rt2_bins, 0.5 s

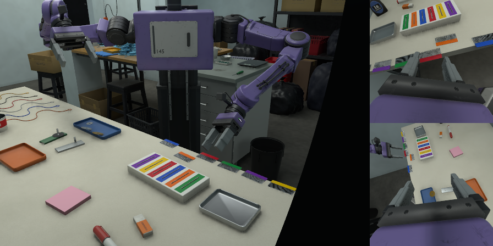R 470 -283 278, 55 50 -67, 69 -73 3, 94. L 586 147 26, 65 -54 -53, -75 -55 -35, 58. Camera 1421 99 461, -92 -4 -39, -4 100 -2

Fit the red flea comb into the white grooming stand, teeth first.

0 128 128 128 128 128 128 0 119 129 123 142 68 84 138
